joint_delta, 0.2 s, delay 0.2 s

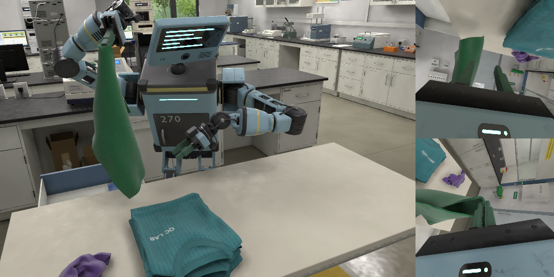R joints 154 36 -62 107 72 -110 156, 463 -188 1408, 89 -7 -46, 46 -5 89, 3. L joints 99 49 -78 130 61 -39 24, 455 24 1003, 36 -78 -50, 90 43 -1, 44. Torso joints 409. Base. Camera 1576 210 1516, -93 -6 -37, -5 100 -3

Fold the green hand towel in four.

R500500500500500500501499 L500500500500499500500500 B500500500
